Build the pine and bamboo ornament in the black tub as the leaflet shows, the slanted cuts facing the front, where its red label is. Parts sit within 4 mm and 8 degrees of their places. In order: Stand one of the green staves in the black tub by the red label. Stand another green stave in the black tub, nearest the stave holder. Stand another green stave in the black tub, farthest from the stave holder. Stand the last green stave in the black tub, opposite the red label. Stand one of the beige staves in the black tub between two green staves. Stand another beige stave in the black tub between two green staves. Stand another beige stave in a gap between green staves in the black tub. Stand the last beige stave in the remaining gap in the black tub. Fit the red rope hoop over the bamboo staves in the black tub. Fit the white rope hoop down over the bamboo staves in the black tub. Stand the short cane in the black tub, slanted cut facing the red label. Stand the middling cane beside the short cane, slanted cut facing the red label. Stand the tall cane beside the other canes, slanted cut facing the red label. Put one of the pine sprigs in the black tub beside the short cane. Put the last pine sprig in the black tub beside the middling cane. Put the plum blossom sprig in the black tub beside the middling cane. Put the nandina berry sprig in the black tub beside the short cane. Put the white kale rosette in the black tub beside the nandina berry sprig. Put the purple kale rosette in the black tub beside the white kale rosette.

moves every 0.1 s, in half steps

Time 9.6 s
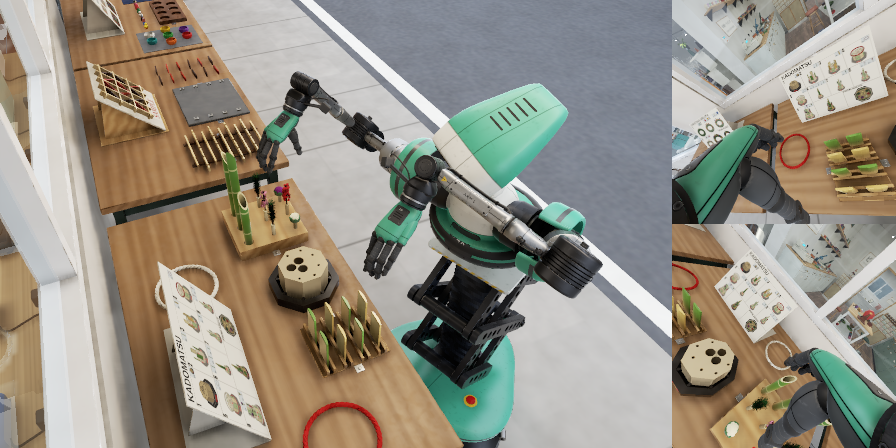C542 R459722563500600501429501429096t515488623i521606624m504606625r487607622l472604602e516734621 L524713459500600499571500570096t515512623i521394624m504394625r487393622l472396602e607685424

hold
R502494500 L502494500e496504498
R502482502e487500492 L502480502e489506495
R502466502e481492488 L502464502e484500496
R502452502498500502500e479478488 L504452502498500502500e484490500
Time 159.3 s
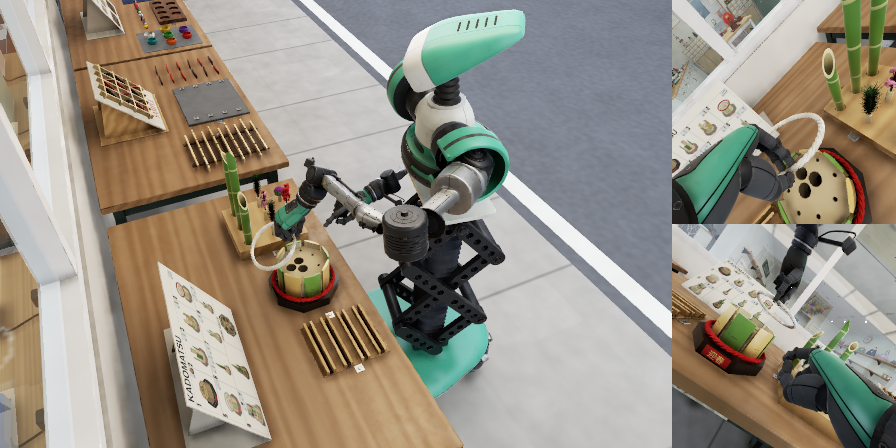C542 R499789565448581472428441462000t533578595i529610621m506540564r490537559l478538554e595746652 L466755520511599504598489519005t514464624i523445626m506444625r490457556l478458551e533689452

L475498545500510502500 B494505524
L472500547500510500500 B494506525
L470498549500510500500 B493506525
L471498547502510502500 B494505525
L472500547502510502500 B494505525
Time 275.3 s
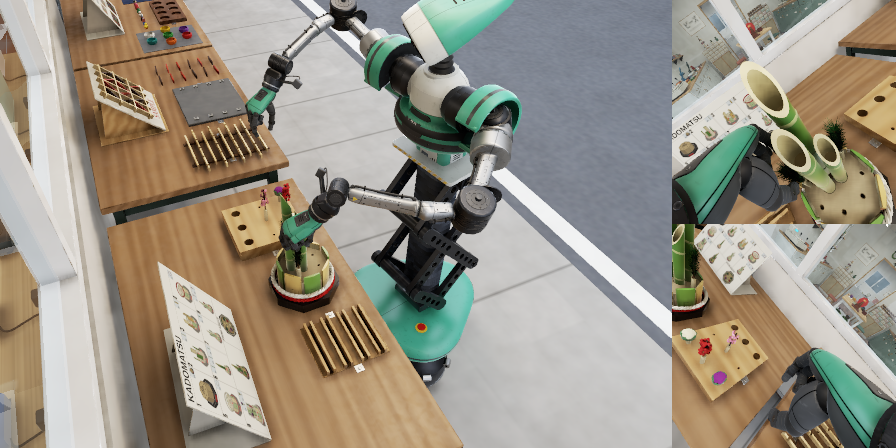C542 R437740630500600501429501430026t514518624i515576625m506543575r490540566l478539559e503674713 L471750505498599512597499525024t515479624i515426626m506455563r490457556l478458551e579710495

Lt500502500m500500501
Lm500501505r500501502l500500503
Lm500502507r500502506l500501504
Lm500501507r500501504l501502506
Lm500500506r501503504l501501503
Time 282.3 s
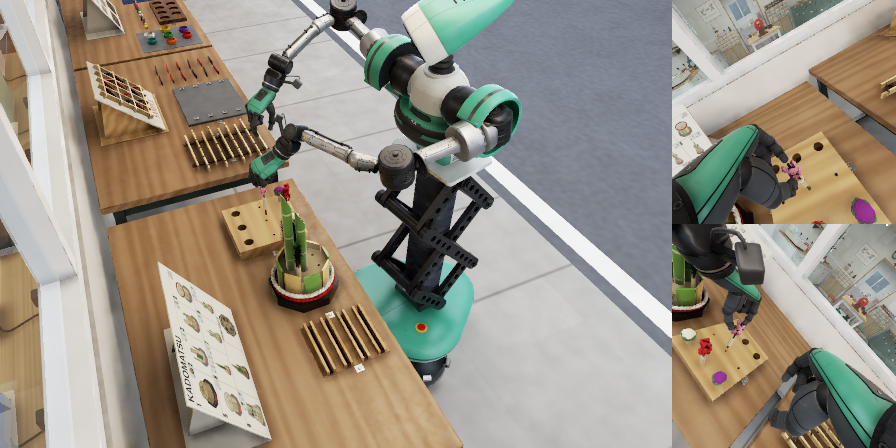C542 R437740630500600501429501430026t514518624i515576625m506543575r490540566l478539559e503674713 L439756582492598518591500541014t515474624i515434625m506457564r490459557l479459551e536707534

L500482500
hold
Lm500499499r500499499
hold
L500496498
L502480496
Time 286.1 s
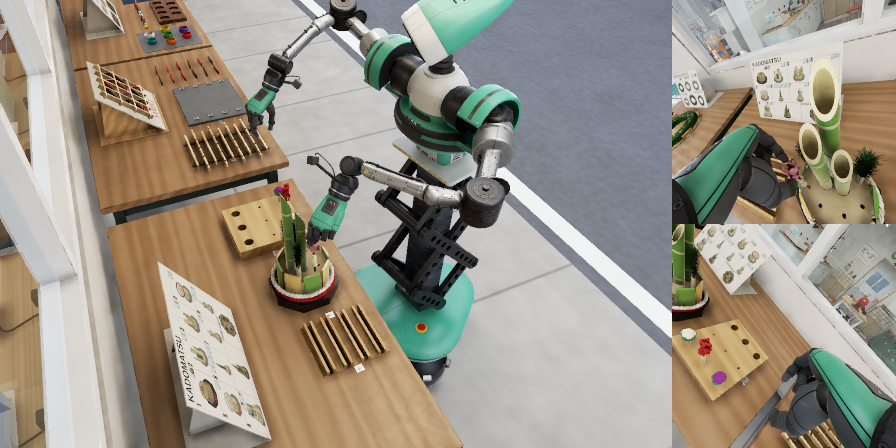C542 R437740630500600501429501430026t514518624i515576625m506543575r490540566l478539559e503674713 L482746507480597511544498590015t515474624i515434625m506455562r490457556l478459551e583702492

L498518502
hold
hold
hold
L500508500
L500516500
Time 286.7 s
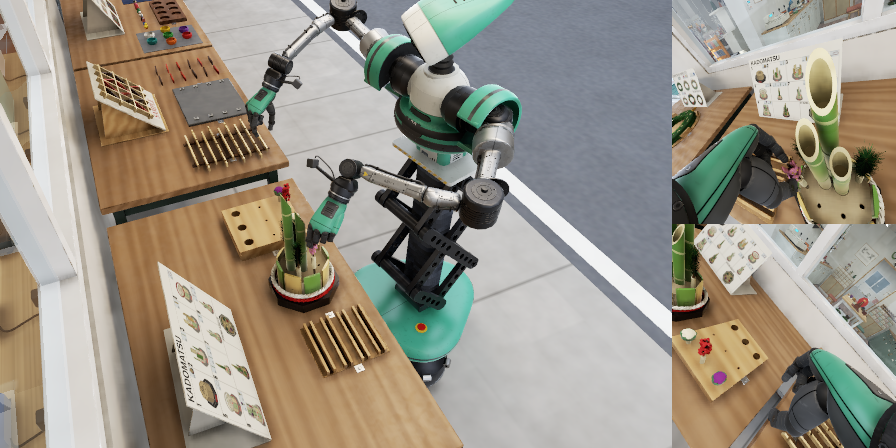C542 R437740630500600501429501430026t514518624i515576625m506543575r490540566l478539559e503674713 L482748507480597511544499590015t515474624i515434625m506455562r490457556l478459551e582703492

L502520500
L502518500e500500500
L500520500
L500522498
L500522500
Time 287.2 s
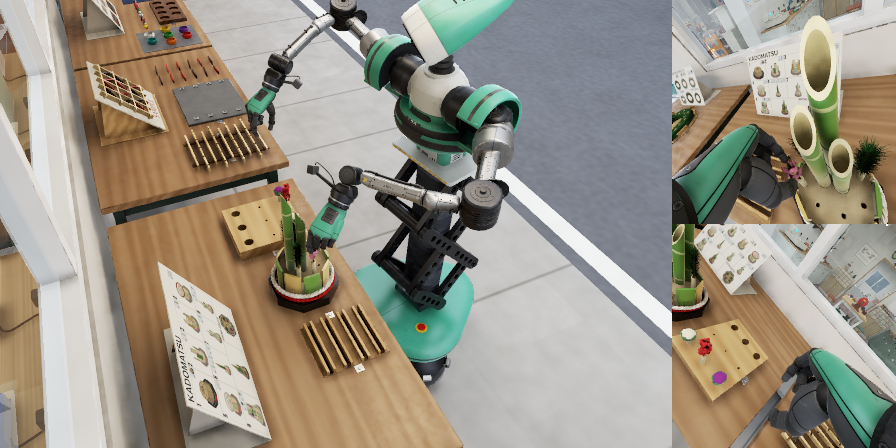C542 R437740630500600501429501430026t514518624i515576625m506543575r490540566l478539559e503674713 L482753507480597511544499590015t515474624i515434625m506455562r490457556l478459551e582704492

L500520500
L500512500
Li501507499r500499500
Lt503492498
Li501507498
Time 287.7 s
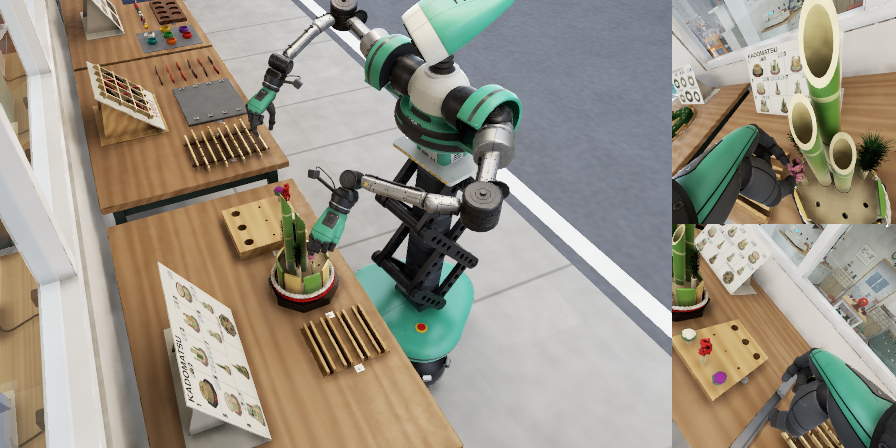C542 R437740630500600501429501430026t514518624i515576625m506543575r490540566l478539559e503674713 L483756507480597511544499590008t514470623i516439625m506455562r490457556l478459551e583705493

Lt502494498i501506498
L498502502t500498500i500502500
Lt500501500i500499500
Lt500501500i500498500
Lt500502500i500498500
Lt500502500i500498500
Lt501506500i500494500m500500502r500501501l500501501
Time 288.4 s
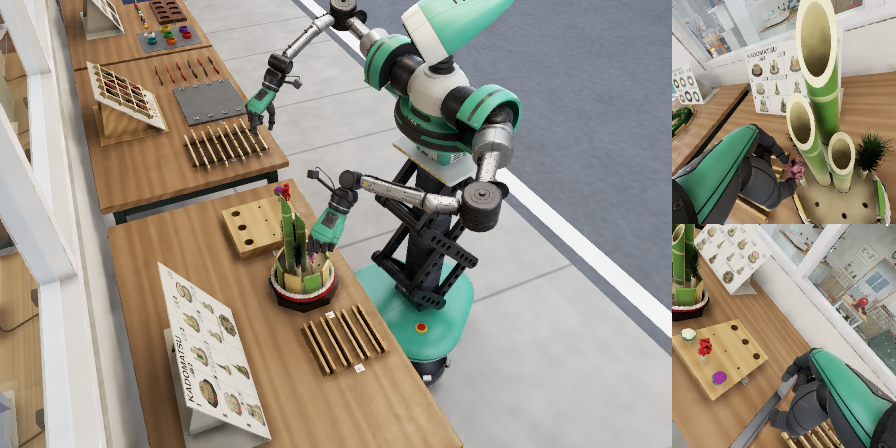C542 R437740630500600501429501430026t514518624i515576625m506543575r490540566l478539559e503674713 L482757507480597511544499590013t513473624i515436625m506455562r490457556l478459551e583706493

Lt501507500i500492500r500500503
Lt501504501i500493501m500502507r500501504l500501504
Lm500502508r500502507
Li500499500m500501507l501501506
Lm500500505r500500503
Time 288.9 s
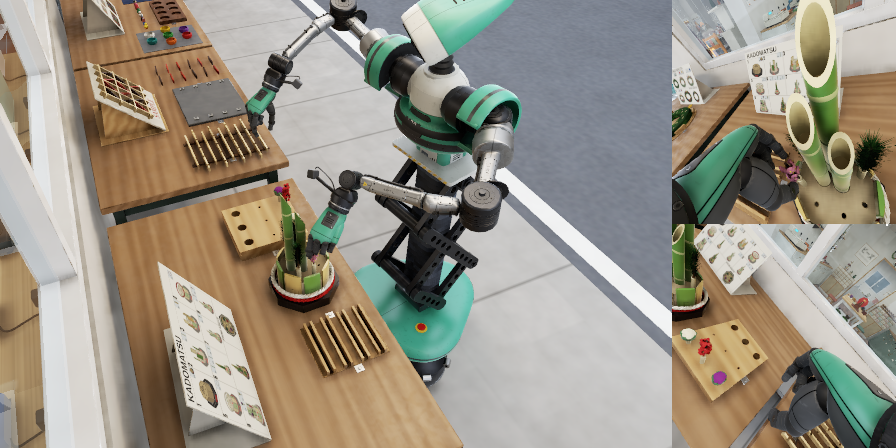C542 R437740630500600501429501430026t514518624i515576625m506543575r490540566l478539559e503674713 L482757507480597511544499590021t515479625i515427625m506457571r490459563l478460556e583706493

Lr500500502l501501504
Lr500500502l500500502
hold
Lr500501501
hold
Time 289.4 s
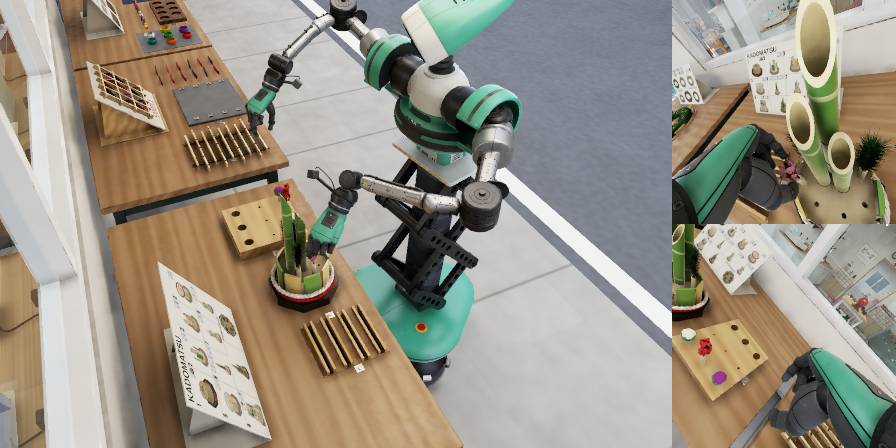C542 R437740630500600501429501430026t514518624i515576625m506543575r490540566l478539559e503674713 L482757507480597511544499590021t515478625i516428625m506457574r490459566l478461560e583706493

R502502498498504498500
R509510495497508494500e496514502
R517520490498514486500e490532503
R524528483496522479500e482544498
R529536473497530473500e474558495
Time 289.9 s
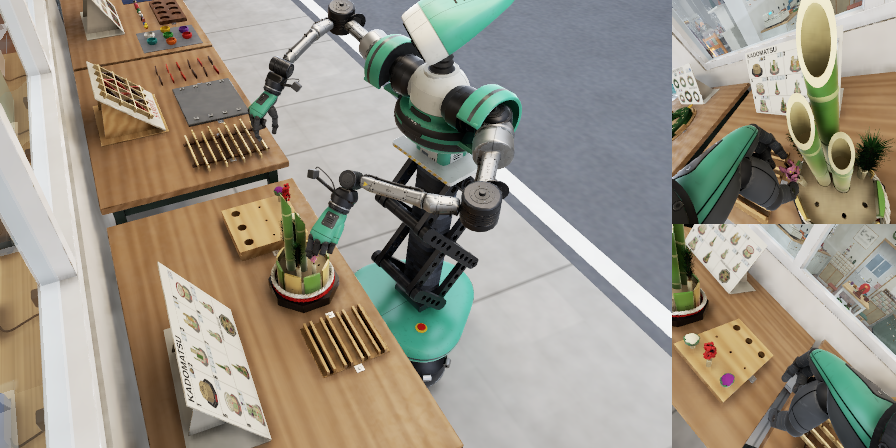C542 R440744627509600498422506437026t514518624i515576625m506543575r490540566l478539559e501679714 L482757507480597511544499590021t515478625i516428625m506457574r490460566l478461560e583706493

R537540460497534472500e465564486
R540536446499536472500e457564475
R543534437503540474500e450568464
R542524430506542481500e443564451
R539514426509544489500e439550437
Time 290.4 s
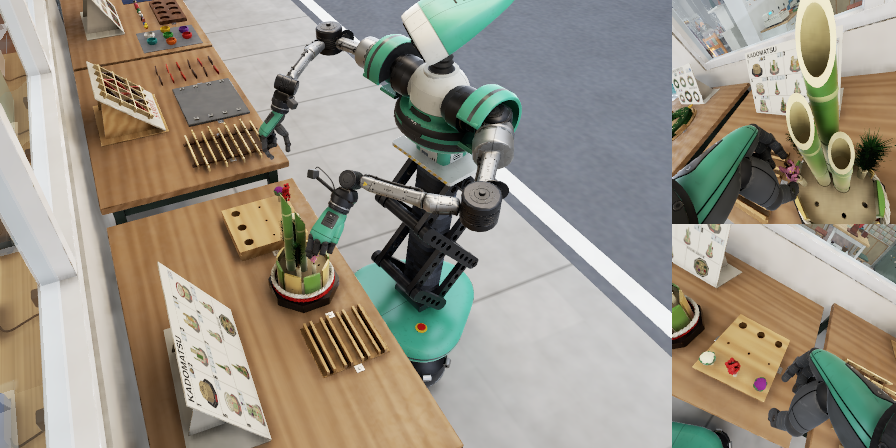C542 R451753614530595491409526466026t514518624i515576625m506543575r490540566l478539559e490696706 L482757507480597511544499590021t515478625i516428625m506457574r490460566l478461560e583705493

R533500425512544499500e436534426
R528490429511542507500e439518419
R521480436508540517500e445504417
R514472445505538525500e453492420
R509466457503534527500e462486427
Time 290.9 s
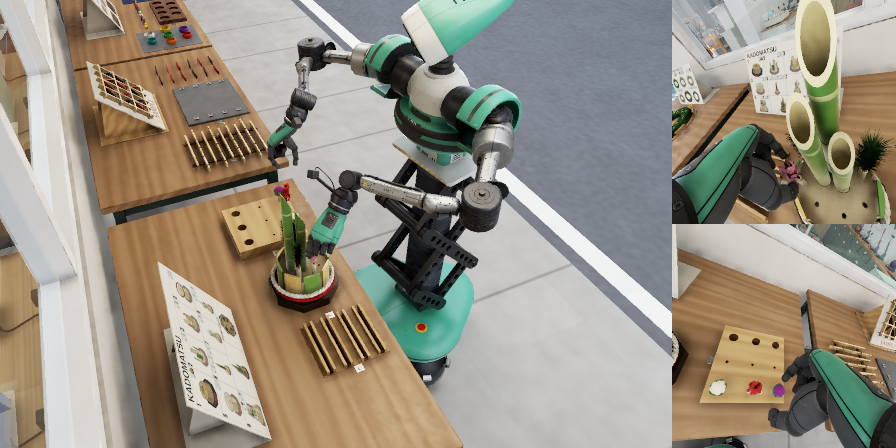C542 R457750596517598489402518503026t514518624i515576625m506543575r490540566l478539559e475700687 L482757507480597511544499590021t515478625i516428625m506457574r490460566l478461560e583706493

R504464464499530526500e471482436
R503470474497522524500e480482449
R502478484498514518500e488488466
R501488492499508510500e494494483
hold
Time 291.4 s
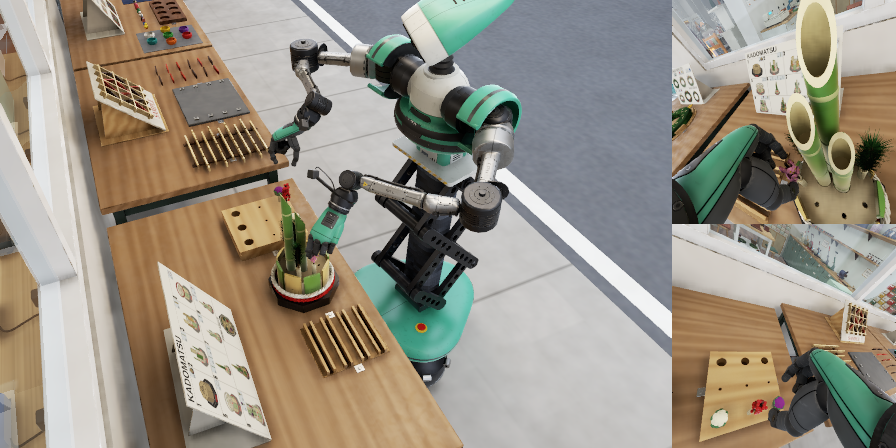C542 R457743590497599487402500520026t514518624i515576625m506543575r490540566l478539559e470696676 L482757507480597511544499590021t515478625i516428625m506457574r490460566l478461560e583706493

hold
hold
hold
R500504500i500501500 L500478500
R500512500 L502458498500502500500
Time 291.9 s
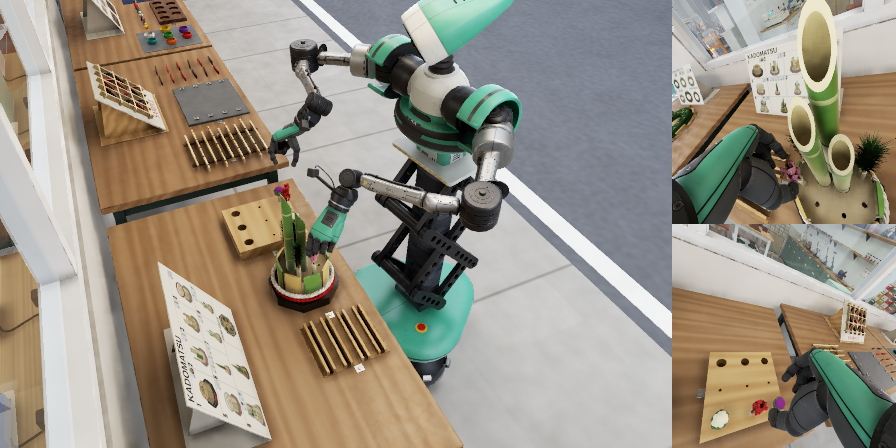C542 R457744590497599487402500521027t514518624i515576625m506543575r490540566l478539559e470696676 L482754507480597511544499590021t515478625i516428625m506457574r490460566l478461560e583705493

R502518500 L511448489498512500500
R502522500t501499500 L523462476494524497500
R502526498 L539502456491542495500
R500532498500498502500 L553544442489556493500
R500532498 L562568435487564492500e598498491
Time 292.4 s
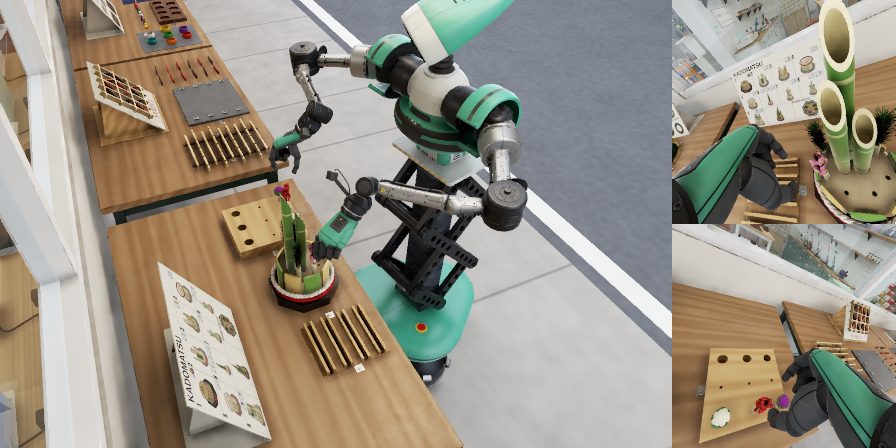C542 R457751590497599487402500520028t515517624i515577625m506543575r490540566l478539559e470699675 L491754498488599510571501571021t515478625i516428625m506457574r490460566l478461560e595702490

R500530500 L562572435487566494500e585496498
R502528502 L562570435487566494500e572498502
R502524502 L562570437487566492500e558498505
R500518500 L557566442489560495500
R500516500 L548556447489552495500
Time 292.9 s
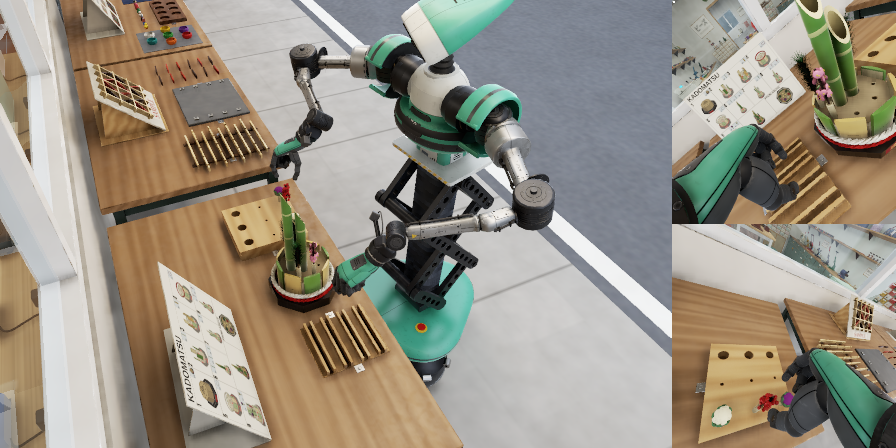C542 R457757590497599487402500520028t515517624i515577625m506543575r490540566l478539559e471701676 L507772482498600503598501522021t515478625i516428625m506457574r490460566l478461560e612702490

R500512500 L537542460492538497500
R500508500 L523524476494524499500
L509510489496512500500
hold
hold
R500500500
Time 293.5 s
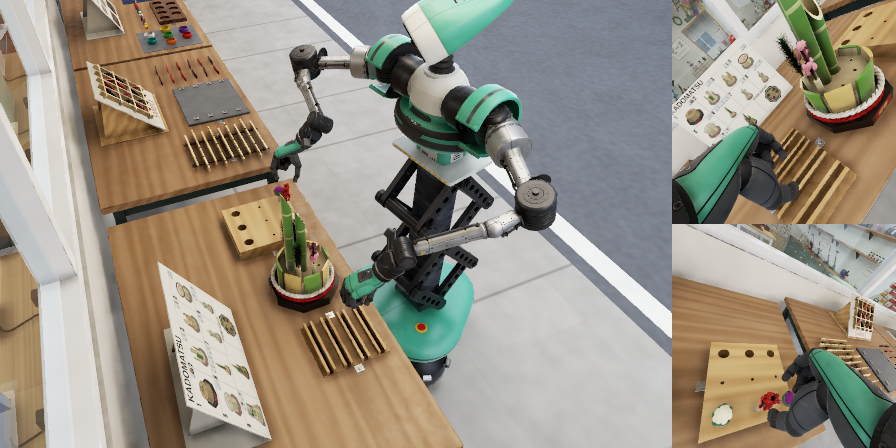C542 R457758590497599487402499520028t515517624i515577625m506543575r490540566l478539559e471702675 L511776477500600499600500506021t515478625i516428625m506457574r490460566l478461560e614702490

hold
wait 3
R500514500
R498530500500500498500
R498542502
R498544502
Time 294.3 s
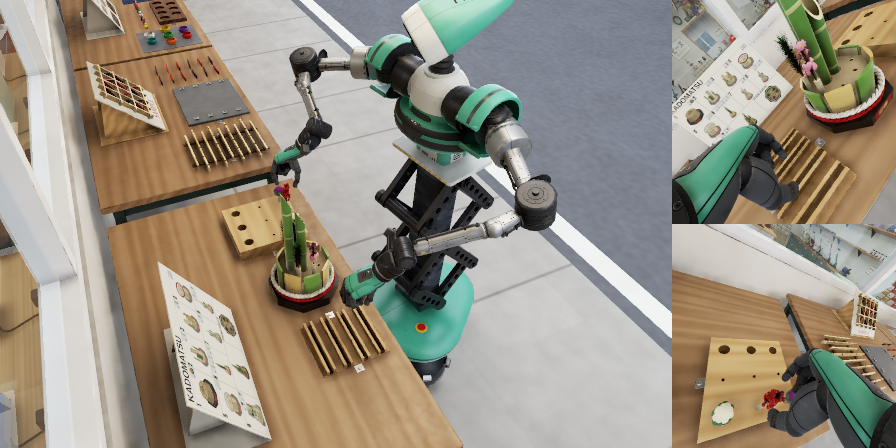C542 R457764590498599487402500520028t515517624i515577625m506543575r490540566l478539559e471704675 L511776477500600499600500506021t515478625i516428625m506457574r490460566l478461560e614702490

R500538500
R500526500
R500512500
hold
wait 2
Rt500505500i500495500
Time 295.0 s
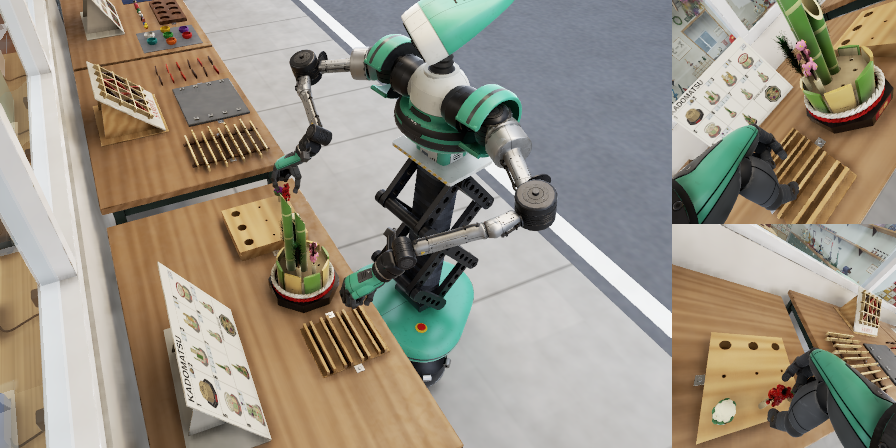C542 R457770590498599487402500520028t515517624i515577625m506543575r490540566l478539559e471706675 L511776477500600499600500506021t515478625i516428625m506457574r490460566l478461560e614702490

hold
Rt500505500
Rt500504500i500496500
Rt500504500i500496500
Rt500504500i500496500
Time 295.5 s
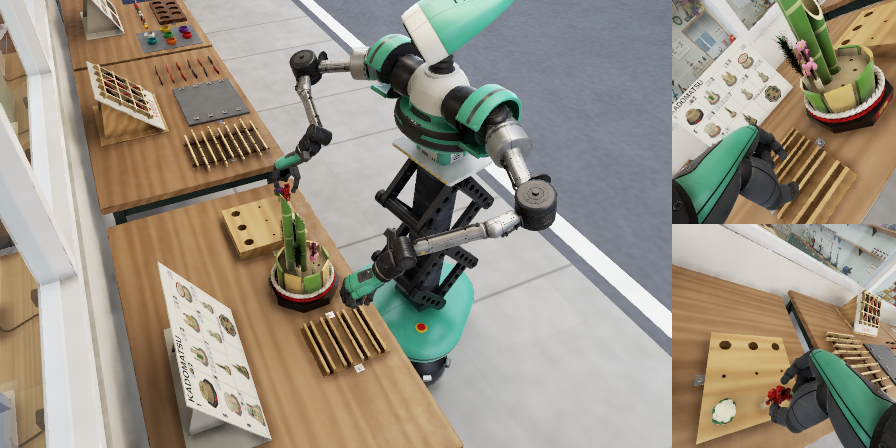C542 R457770590498599487402500520019t515524625i515571625m506543574r490540566l478539559e471706675 L511776477500600499600500506021t515478625i516428625m506457574r490460566l478461560e614702490

Rt500504500i500495500
Rt500505500
Rt500503499i500497499m500500499
Rt500507498i501493498m500500497r500500498l501500498
Rt500511497i501489497r500500497
Rm500500497r500500497l501501497
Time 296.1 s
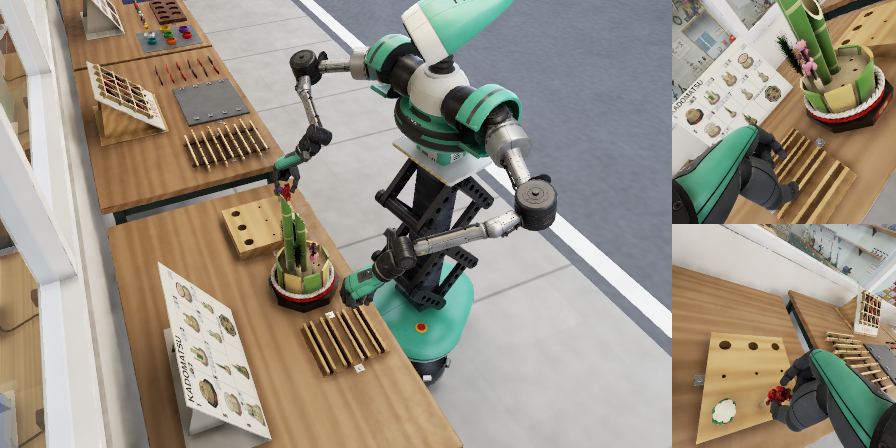C542 R457770590498599487402500520014t515527624i515568625m506543572r490540563l479539557e471706675 L511776477500600499600500506021t515478625i516428625m506457574r490460566l478461560e614702490

Rt501511497i501489497m500500497r500500497
Rm500500497r500500497l500500498
Rm500500497r500500497l500500498
hold
Rm500500497r500501497l500501498
R502490500
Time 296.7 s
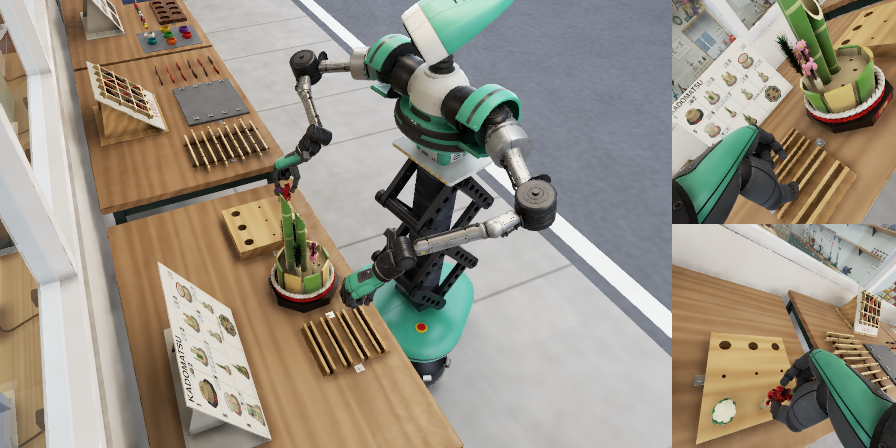C542 R457770590498599487402500520013t515527624i515568625m506543567r490540559l479540554e471706675 L511776477500600499600500506021t515478625i516428625m506457574r490460566l478461560e614702490

R502470500m500500497l500501498e498486502
R500450500m500501498r499501498l500501498e496474502
R500436500
R502440500
R502454500m500501499r500502499
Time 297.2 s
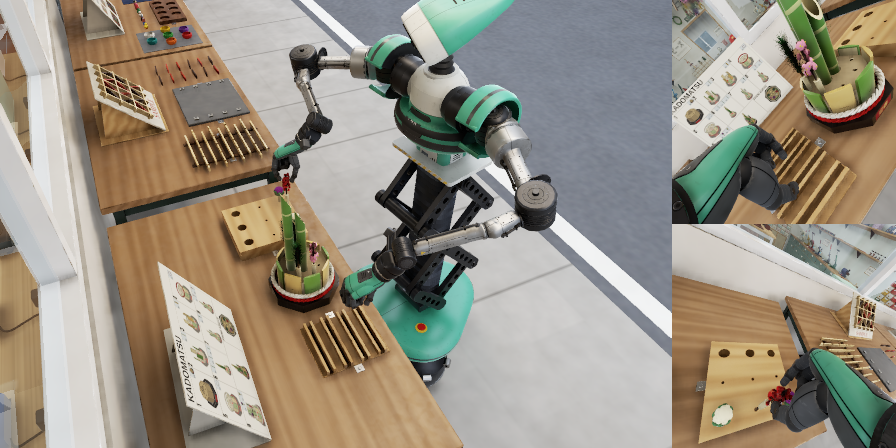C542 R457758590497599486402500520014t515527624i515568625m506544564r490541556l478542551e471701676 L511776477500600499600500506021t515478625i516428625m506457574r490460566l478461560e614703490

R500476502
R500490502
hold
hold
hold
R500478496
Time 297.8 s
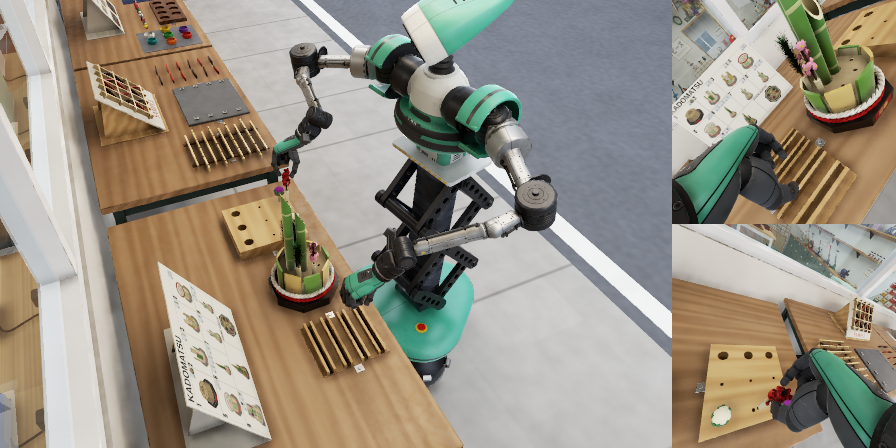C542 R457755590498599487402500520014t515527624i515568625m506545563r490543556l478542551e471700676 L511776477500600499600500506021t515478625i516428625m506457574r490460566l478461560e614703490

R503458488
R510450461500504500500
R520454430500506500500
R527458406500508500500e481490387
R530462397500508498500e487474380
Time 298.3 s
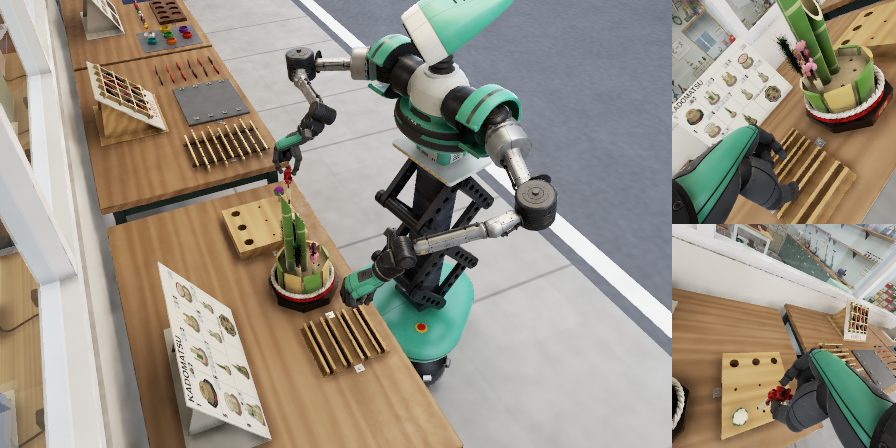C542 R459745580497599486403500523014t515527624i515568625m506545563r490543556l478542551e467698661 L511776477500600499600500506021t515478625i516428625m506457574r490460566l478461560e614703490

R530468395500508498500e498452379
R530474395498508500500e509436382
R530486395498510500500e521436386
R530498395498510500500e531454389
R527506402498508500500e536480399
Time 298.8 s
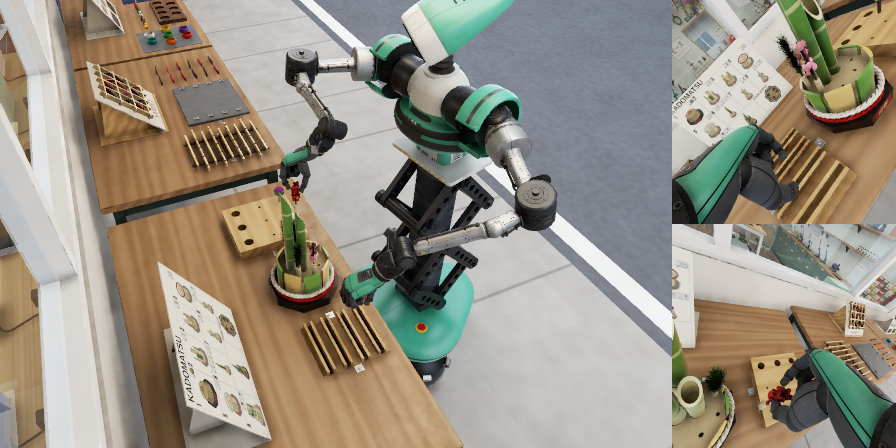C542 R467739550497599487405501532014t515527624i515568625m506545563r490543556l478542551e470685630 L511776477500600499600500506021t515478625i516428625m506457574r490460566l478461560e614703490

R522512416498506500500
R515510441498504500500
R510508467 L502500502
R504502486
hold
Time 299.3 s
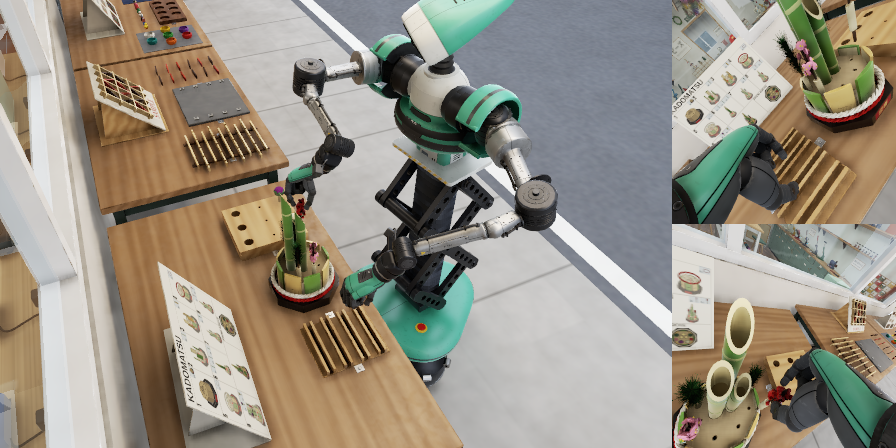C542 R471741536496599486406501535014t515527624i515568625m506545563r490543556l478542551e476685616 L511777477500600499600500506021t515478625i516428625m506457574r490460566l478461560e614702490

R500500500
hold
hold
R500500500500502500500
hold
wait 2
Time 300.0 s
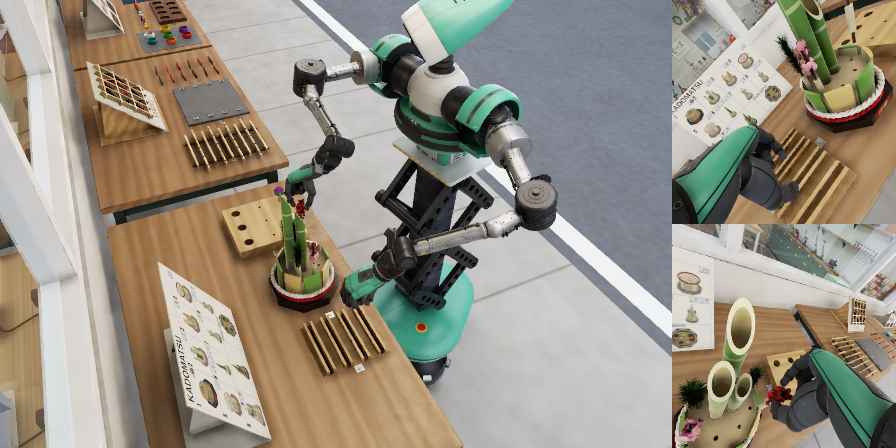C542 R471741536496599486406501535014t515527624i515568625m506545563r490543556l478542551e477686616 L511776477500600499600500506021t515478625i516428625m506457574r490460566l478461560e614702490

R497508494
R493518487
R492526485500500498500
R493526487
R495524493
